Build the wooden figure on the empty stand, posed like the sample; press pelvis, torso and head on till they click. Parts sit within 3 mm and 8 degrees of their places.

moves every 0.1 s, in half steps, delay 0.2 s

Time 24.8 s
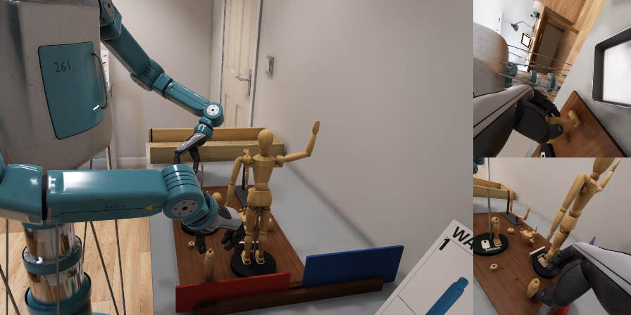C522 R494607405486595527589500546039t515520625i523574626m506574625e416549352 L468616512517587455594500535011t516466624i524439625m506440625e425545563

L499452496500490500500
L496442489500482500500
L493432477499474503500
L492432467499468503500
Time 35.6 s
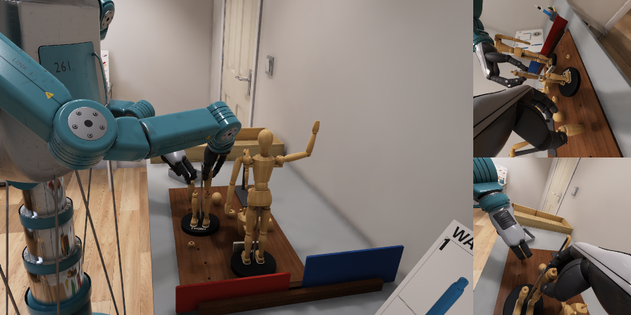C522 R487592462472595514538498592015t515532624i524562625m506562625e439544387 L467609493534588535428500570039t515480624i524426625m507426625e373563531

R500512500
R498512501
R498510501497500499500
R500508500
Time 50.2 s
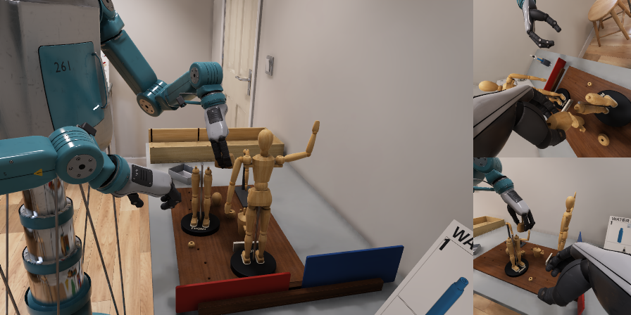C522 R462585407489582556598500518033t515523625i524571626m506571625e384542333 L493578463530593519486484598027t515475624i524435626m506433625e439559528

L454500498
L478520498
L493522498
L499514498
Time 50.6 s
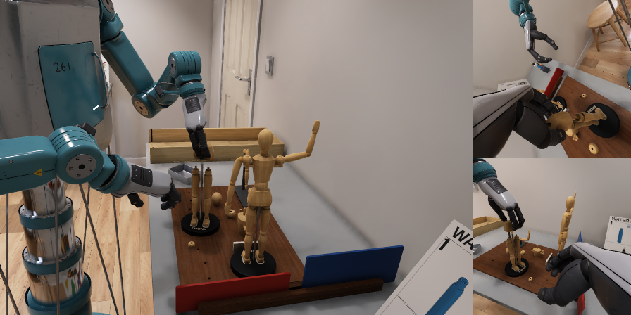C522 R462585407489582556598500518033t515523625i524571626m506571625e384542333 L482578462529594519485485598027t515475624i524435626m506433625e434561530

L500506500
hold
hold
L500500500
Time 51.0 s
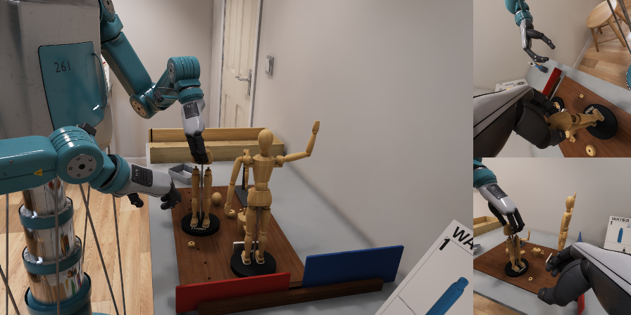C522 R462585407489582556598500518033t515523625i524571626m506571625e384542333 L482579462528594519485485598027t515475624i524435626m506433625e433561530

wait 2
L502502499
L502504499
L499506498
L497510499
L500510500
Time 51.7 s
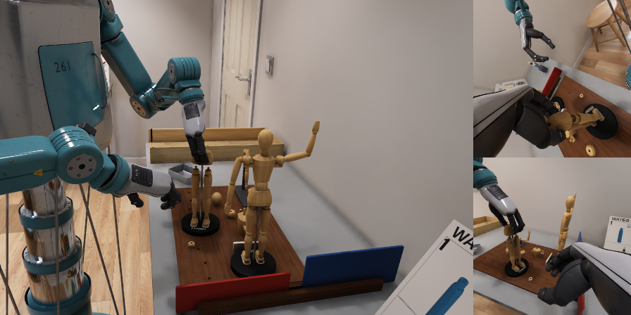C522 R462585407489582556598500518033t515523625i524571626m506571625e384542333 L482580462528594519485485598027t515475624i524435626m506433625e433561530

L500508500
L500510500
L500510500
L500510500
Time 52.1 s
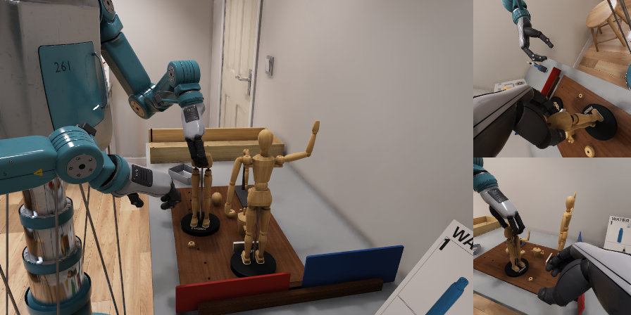C522 R462585407489582556598500518033t515523625i524571626m506571625e384542333 L482582462528594519485485598027t515475624i524435626m506433625e432562530

L500508500500498500500
L500508500
hold
hold
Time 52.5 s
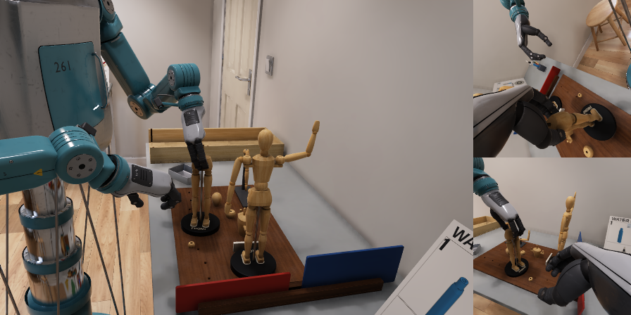C522 R462585407489582556598500518033t515523625i524571626m506571625e384542333 L482584462528594520484484597027t515475624i524435626m506433625e431562531

hold
L500504500t505467488i497519494m499515494
L500508500t506457480i497524491m499520491
L498512501t506456479
L498516501500500500500i496524490m500520491
L498520501t507456479i495524490
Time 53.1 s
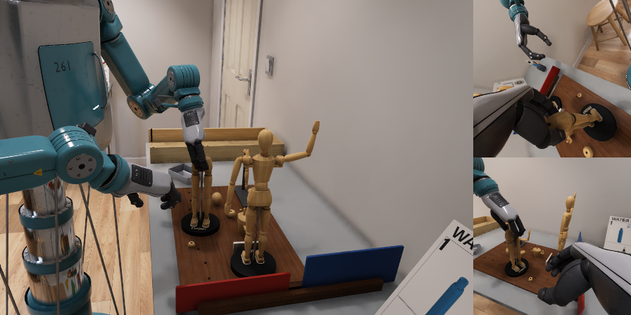C522 R461584407490582556598500518033t515523625i524571626m506571625e384542333 L482584462529594519484485598025t515475624i525435626m506434625e431562531

L499524503
R502500499 L501528502t506456480m498520491
L501528502e487508499
L499530503
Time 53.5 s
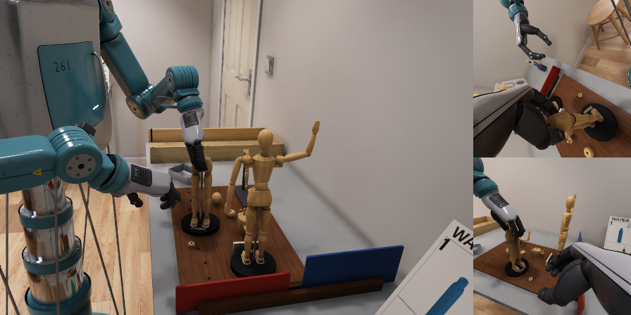C522 R461584407490582556598500518033t515523625i524571626m506571625e384542333 L482585462530594519484486598025t514476624i524436625m507434624e430562531

hold
hold
L500512504
L500498504t505464487i498517494m499514494
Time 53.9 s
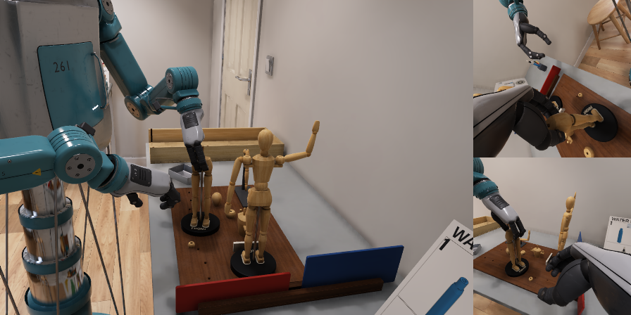C522 R461584407490582556598500518033t515523625i524571626m506571625e384542333 L482585462530593519483486598025t513477624i523437625m506435624e429563530

L501496502t501487497i499506498m500505498
Lt499501500i499500500m500500499
L499498503t499502500i499499500m500499500
Lt499502500m500499500
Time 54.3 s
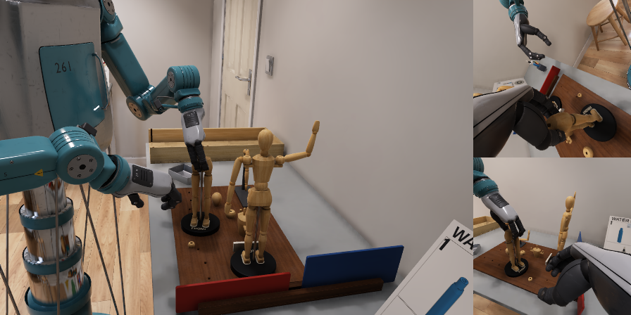C522 R462584407490582556598500518033t515523625i524571626m506571625e384542333 L482585462529594519484485598029t514478624i523435626m506433624e430563530

Lt500502500i500499500m500499500
Lt500505500i500495500m500495500
Lt501506500i500490499m500490500
Lt501503500i500491499
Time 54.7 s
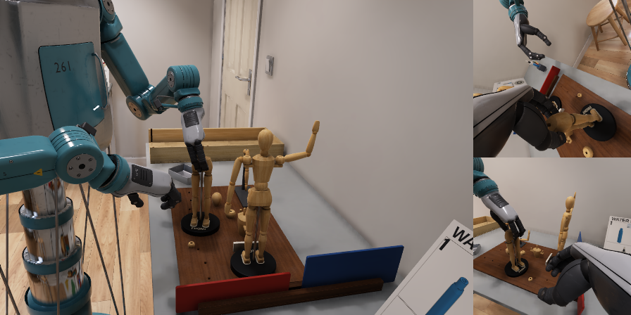C522 R462584407490582556598500518033t515523625i524571626m506571625e384542333 L482584462529594519484485598034t513481624i523432626m506430625e430563530

Lt501500500i500495500m500497501
L499496498t501499500m500501501
L494484496t501499500
L492468495t501499500
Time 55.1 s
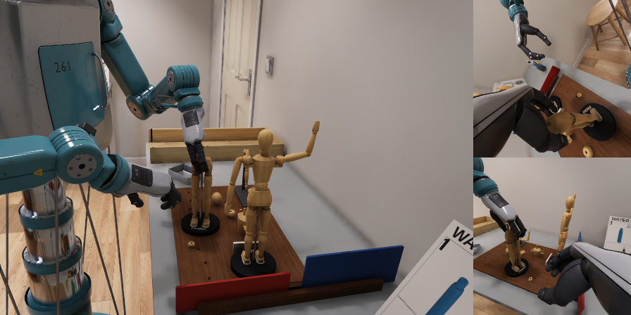C522 R462584407489582556598500518033t515523625i524571626m506571625e384542333 L482584462529594519484485598044t514483624i523424625m506423626e430563530

L500442500
L514424508499502503500t500501500m500499500
L542444525497508503500t500501500
L562480541494514507500
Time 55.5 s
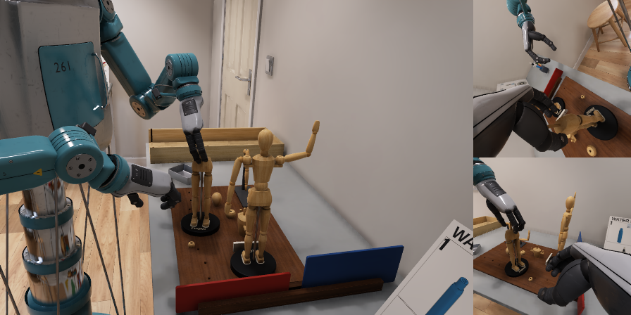C522 R462584407490582556598500518033t515523625i524571626m506571625e384542333 L483571463528594518486486598044t515483624i523424625m506423626e436560528

L567518547493516509500
L561546543492518512500e504490522
L550564537491520510500i500499500e497496514
L538574528491520510500
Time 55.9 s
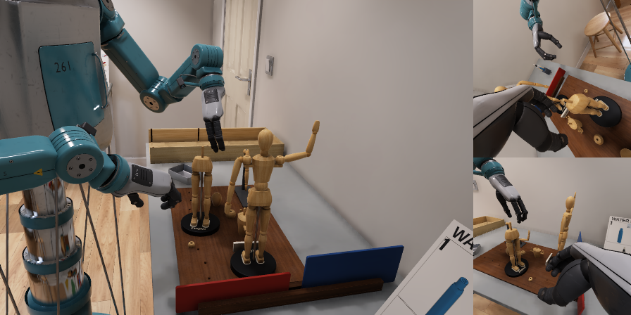C522 R462584407490582556598500518033t515523625i524571626m506571625e384542333 L497576472523597510499490600045t515483624i523424625m506423626e441556533

L529582525493520509500
L522586519493520509500
L514590514492516507500
L508590510494514507500
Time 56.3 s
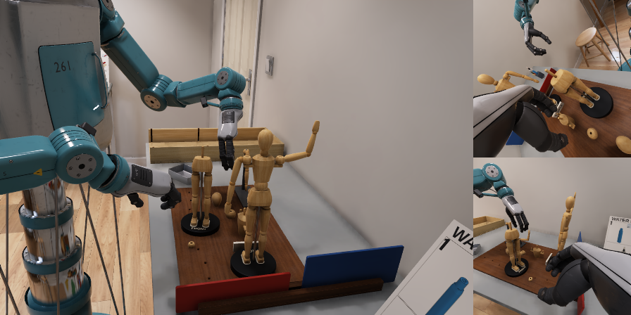C522 R462584407489582556598500518033t515523625i524571626m506571625e384542333 L502594476516599500515497599045t515483624i524423625m506423626e441556534

L500584504497508503500
L496572500498504501500
L492556501
L493538498
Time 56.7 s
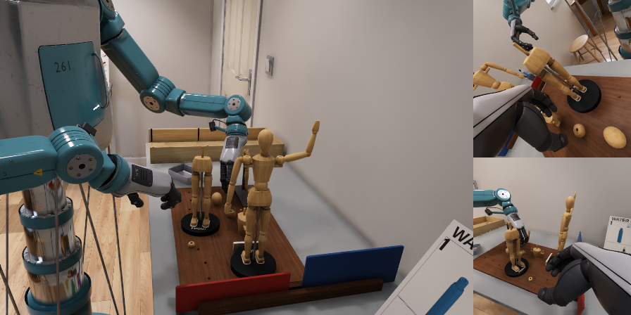C522 R462584407489582556598500518033t515523625i524571626m506571625e384542333 L502611477513599497520500598045t515483624i523423625m506423626e440557531

L495520498
hold
hold
hold
